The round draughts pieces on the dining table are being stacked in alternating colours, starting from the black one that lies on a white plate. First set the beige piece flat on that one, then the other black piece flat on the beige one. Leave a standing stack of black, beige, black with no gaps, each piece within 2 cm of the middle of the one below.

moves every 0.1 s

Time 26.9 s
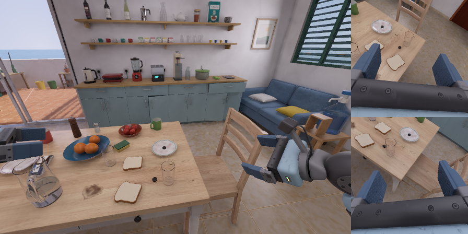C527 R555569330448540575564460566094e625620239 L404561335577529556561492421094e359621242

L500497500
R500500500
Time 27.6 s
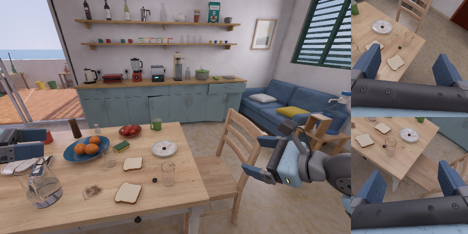C527 R555570330448540575564460566094e624620238 L405562336577529556561493421094e359621241

L514516517498501503460
L520522525497501504475
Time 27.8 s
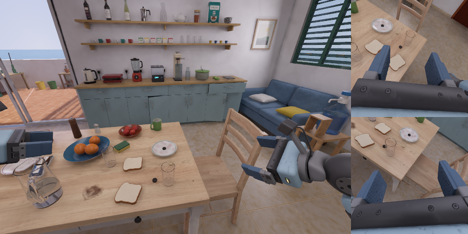C527 R555570330448540575564460566094e624620238 L408565339577532555560493421054e358620243

L525526529497501506500
L529528530497502507500
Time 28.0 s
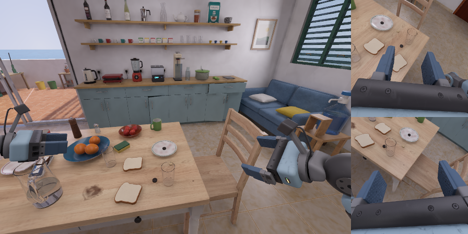C527 R555570330448540575564460566094e624620238 L413571346576536554560493420050e356618247

L531528530497502506500
L532528530497501506500
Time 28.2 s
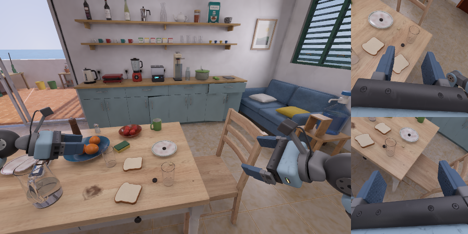C527 R555570330448540575564460566094e624620238 L420577353575541552559494419050e353615253

L532528529497501507500
L532527530496501507500
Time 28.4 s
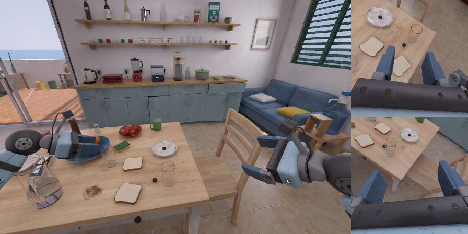C527 R555570330448540575564460566094e624620238 L427584359573546550558495419050e351612260

L531527530496501506500
L530528531497502506500
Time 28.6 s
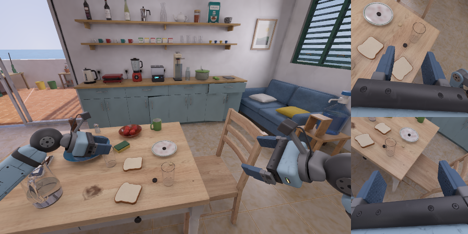C527 R555570330448540575564460566094e624620238 L434590366571551548558496418050e350609269

L530528531497502507500
L530527531497501507500
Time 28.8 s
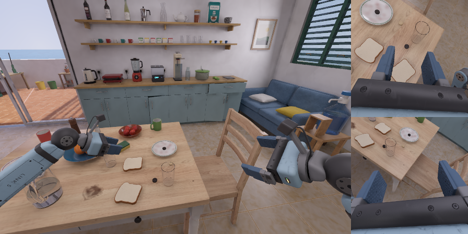C527 R555569330448540575564460566094e624620238 L441596373569556545556497418050e350605279

L529528530497501506500
L529529530497501506500
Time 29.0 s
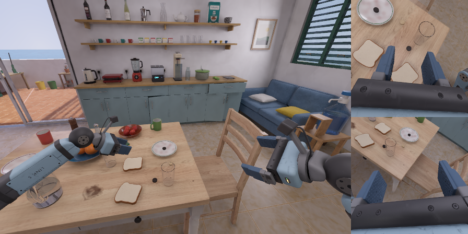C527 R555570330448540575564460566094e624620238 L448602379567560543556497417050e352604288

L530530530497502506500
L530530529497502506500
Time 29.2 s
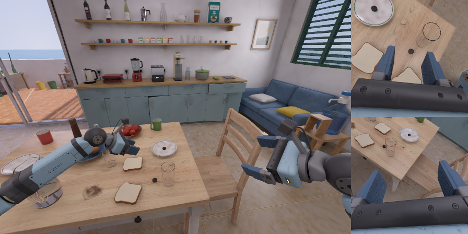C527 R555569330448540575564460566094e624620238 L454609386565564541555498416050e358606297

L530531528497501506500e537519530
L530531527497501506500e540519528
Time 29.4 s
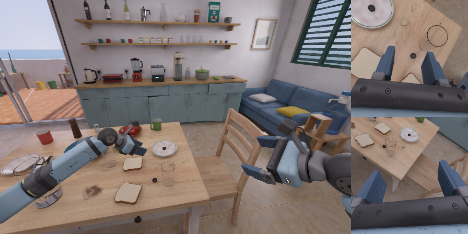C527 R555569330448540575564460566094e624620238 L461616392562568539554499416050e366609303

L530532526496501507500
L530533526496502507500
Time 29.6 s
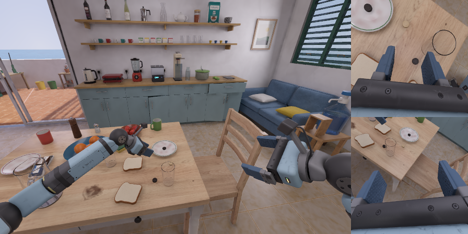C527 R555569330448540575564460566094e624620238 L467623398559573536553499415050e374613309

L531534525497502506500
L531534524497501506500
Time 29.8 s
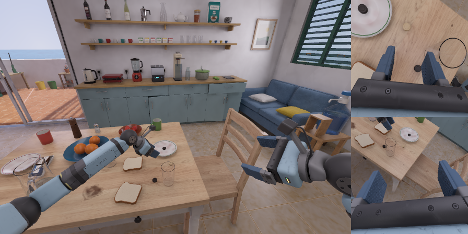C527 R555569330448540575564460566094e624620238 L474631403556576533552499414050e383615314

L530535523497501506500
L529534521497501506500
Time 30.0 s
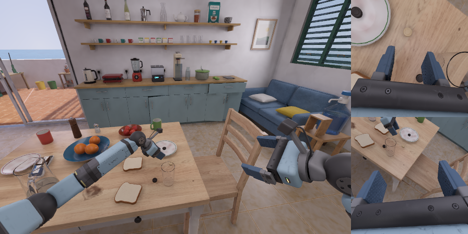C527 R555569330448540575564460566094e624620238 L480639408552579531551499414050e392616319

L525531518498501506500
L520525515498501505500
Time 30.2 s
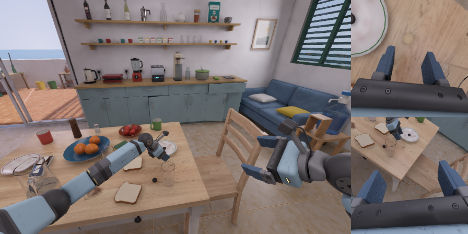C527 R555569330448540575564460566094e624620238 L486646412549582529550500414050e399617322

L514517510
L509510505499500501500
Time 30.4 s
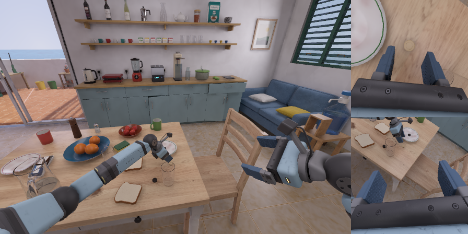C527 R555569330448540575564460566094e624620238 L489650415547584527550500413050e404617324

L504505502
hold
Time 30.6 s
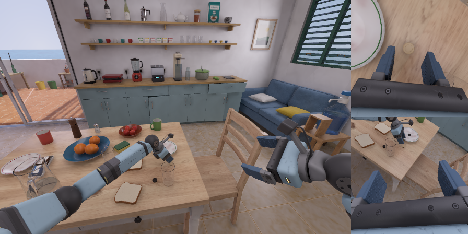C527 R555569330448540575564460566094e624620238 L490651415547584527550500413050e406617325

hold
L500499500
L501501501
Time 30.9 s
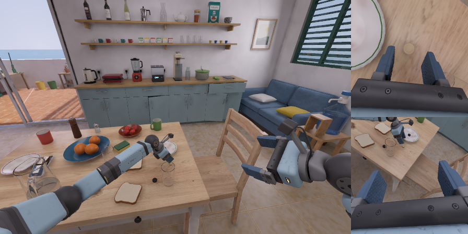C527 R555569330448540575564460566094e624620238 L490651415547584527550500413050e406617325

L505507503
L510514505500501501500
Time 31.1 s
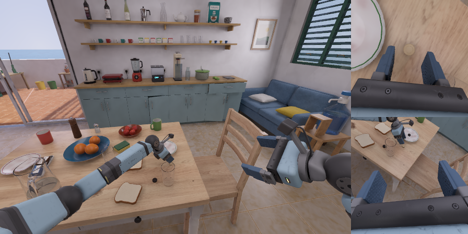C527 R555569330448540575564460566094e624620238 L491652416547584527550500413050e407617325

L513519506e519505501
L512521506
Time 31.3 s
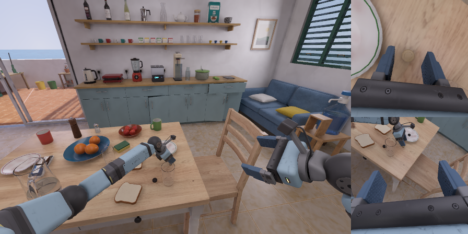C527 R555569330448540575564460566094e624620238 L494657417546585526549500413050e411618326

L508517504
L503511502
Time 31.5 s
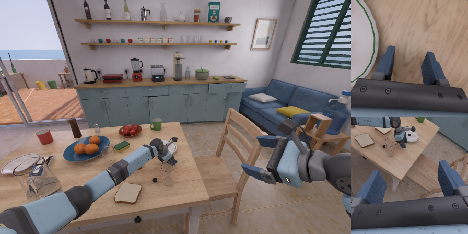C527 R555569330448540575564460566094e624620238 L496661419546585526549500413050e415619326

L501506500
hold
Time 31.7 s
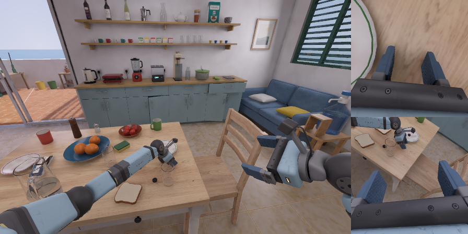C527 R555569330448540575564460566094e624620238 L496662419546585526549500413050e415619326

hold
hold
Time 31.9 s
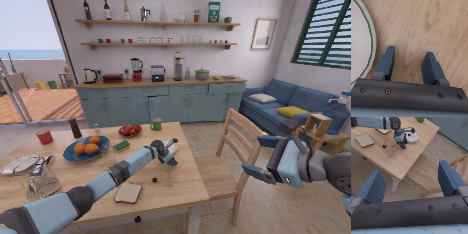C527 R555569330448540575564460566094e624620238 L496662419546585526549500413050e415619326

L500493500500500500492
L499486500500499500500
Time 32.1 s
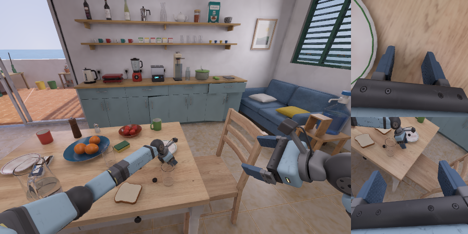C527 R555569330448540575564460566094e624620238 L496660419546584527549500413050e415619326

L496481501501494499500
L492480502501489499500
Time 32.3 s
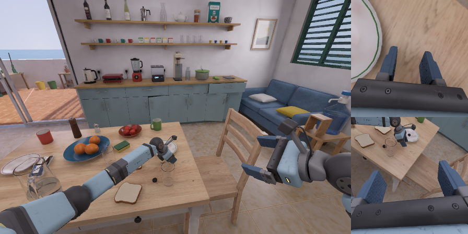C527 R555569330448540575564460566094e624620238 L495656419545584530554501416042e413618326

L488484502501485499500
L486489502501483498500
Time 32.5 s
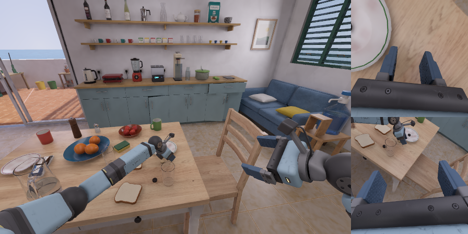C527 R555569330448540575564460566094e624620238 L492653419542583536564501423042e411618325

L485492502502482498500
L484493503502482499500
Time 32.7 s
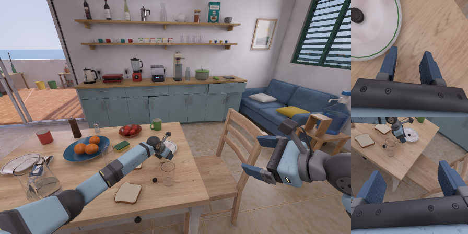C527 R555569330448540575564460566094e624620238 L489651420538582543574501433042e408620323

L484496503502482499500e497508490
L484498504502482498500
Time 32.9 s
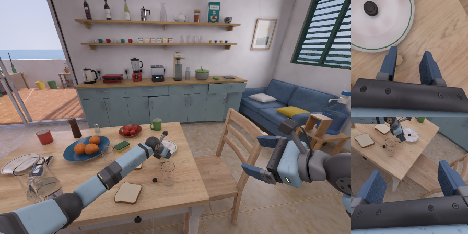C527 R555569330448540575564460566094e624620238 L485650421532581549583501444042e407621321

L485502503501484498500
L487504503501487499500
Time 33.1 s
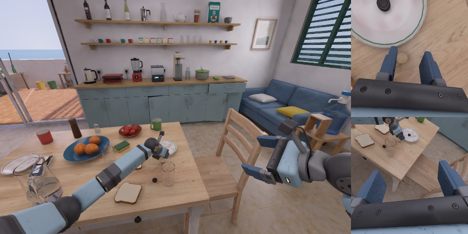C527 R555569330448540575564460566094e624620238 L482651421528580553589500454042e407623319

L492505502501491500500
L496504502501495500500
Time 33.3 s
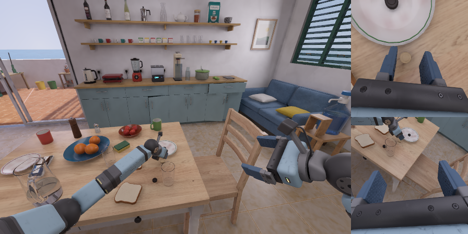C527 R555569330448540575564460566094e624620238 L480652422524580555591500459042e407624318

L498503501
hold
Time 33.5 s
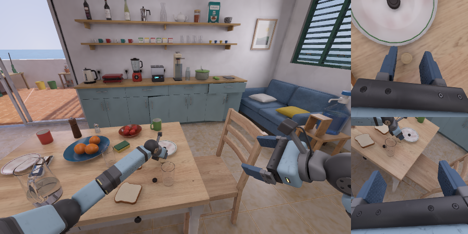C527 R555569330448540575564460566094e624620238 L480652422524580555592500460042e407624318

L500500500500500500500
hold
L501501500
L501507501
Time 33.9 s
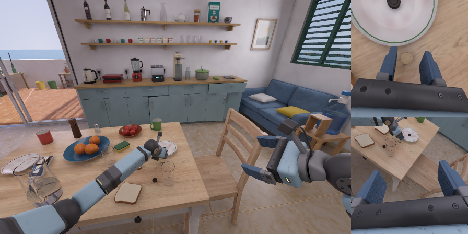C527 R555569330448540575564460566094e624620238 L480652422524580556592500460042e407624318

L501513503
L501518504
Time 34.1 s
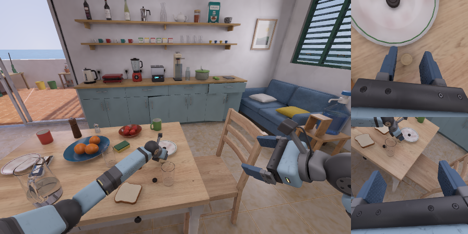C527 R555569330448540575564460566094e624620238 L480655423524580555592500460042e408625318

L501518504
L500515502
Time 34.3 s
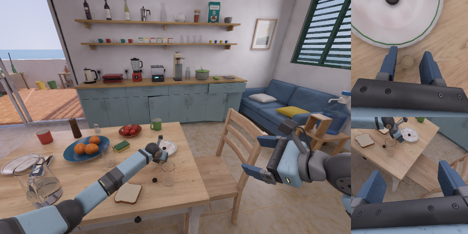C527 R555569330448540575564460566094e624620238 L480659423524580555592500460042e409625318

L500509501
L500505500
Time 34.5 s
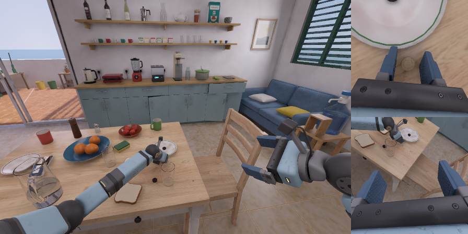C527 R555569330448540575564460566094e624620238 L480661424524580555592500460042e410625317

L500502500499500500500
hold
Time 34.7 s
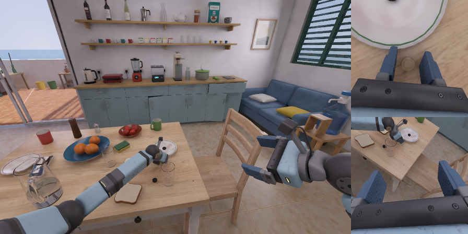C527 R555569330448540575564460566094e624620238 L480662424524580555592500460042e410625318

L500501500
L500501500500500500477
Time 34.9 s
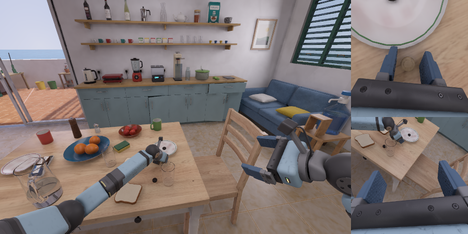C527 R555569330448540575564460566094e624620238 L480662424524580555592500460042e410625318

hold
hold
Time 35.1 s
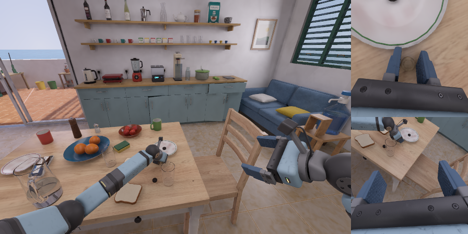C527 R555569330448540575564460566094e624620238 L480662424524580555592500460025e410625318

hold
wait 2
L500495500500500500490
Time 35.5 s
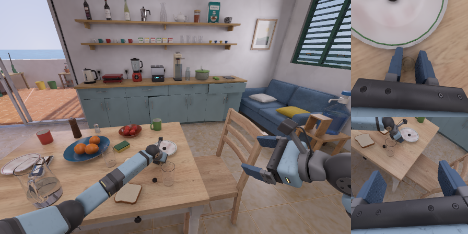C527 R555569330448540575564460566094e624620238 L480662424524580555592500460025e410625318

L500488501
L498476507
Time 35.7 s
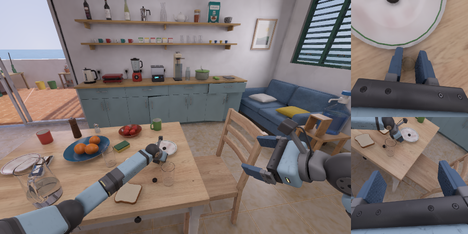C527 R555569330448540575564460566094e624620238 L480659424524580555592500460025e410625318

L495468515
L491471527
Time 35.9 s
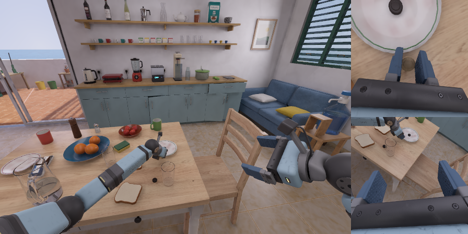C527 R555569330448540575564460566094e624620238 L479652427524580555592500460025e409622321

L490480537
L493492538
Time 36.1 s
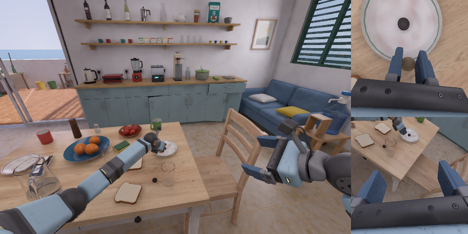C527 R555569330448540575564460566094e624620238 L477648435524580555592500460025e411618326

L498501532
L500505522
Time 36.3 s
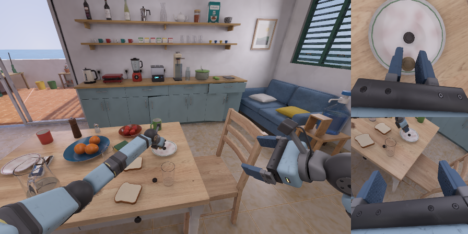C527 R555569330448540575564460566094e624620238 L477648442524580555592500460025e415614330

L501505512
L501503505
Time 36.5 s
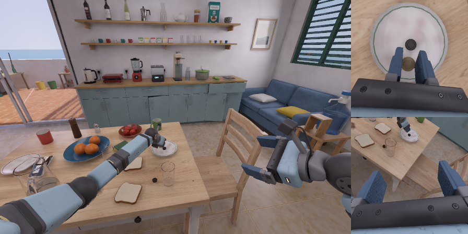C527 R555569330448540575564460566094e624620238 L477649445524580555592500460025e418613332

hold
L500500500
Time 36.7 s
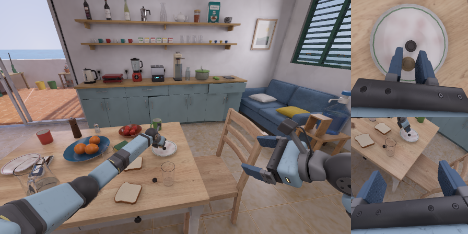C527 R555569330448540575564460566094e624620238 L477649446524580555592500460025e418613332

hold
L501501501
L504503506
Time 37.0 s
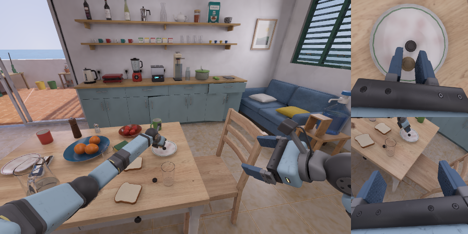C527 R555569330448540575564460566094e624620238 L477649446524580555592500460025e419613332

L507505511
L509509514
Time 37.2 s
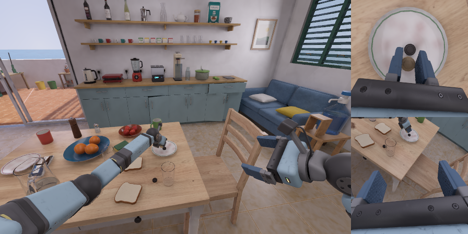C527 R555569330448540575564460566094e624620238 L479650448524580555592500460025e422611334

L509512514
L506512511
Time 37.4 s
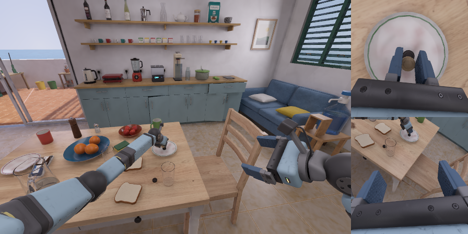C527 R555569330448540575564460566094e624620238 L480653451524580555592500460025e426609336

L504512506
L502510503
